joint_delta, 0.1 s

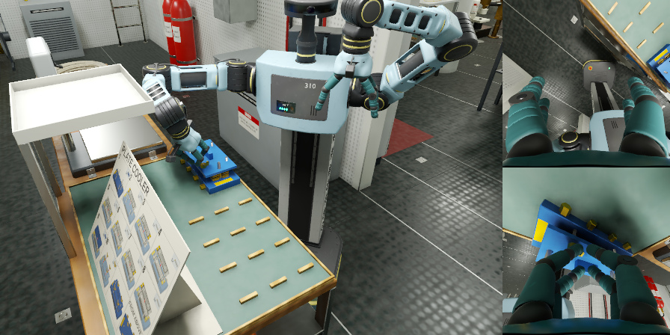R joints 98 58 -93 101 -64 110 -37, 382 -256 111, -45 4 -89, -9 -100 0, 3, tips 19 -11 132, 19 8 130, -19 10 132, -19 -10 131. L joints 157 39 -118 97 -40 103 -39, 372 175 341, 0 0 -100, 0 -100 0, 112, tips 19 66 131, 19 -66 131, -19 -66 131, -19 66 131. Torso joints 628. Base. Camera 1203 235 710, -77 -29 -56, -34 94 -2

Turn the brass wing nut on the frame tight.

R501540504561506498522499t500502500i500502501m500500500r500500501 B500500500
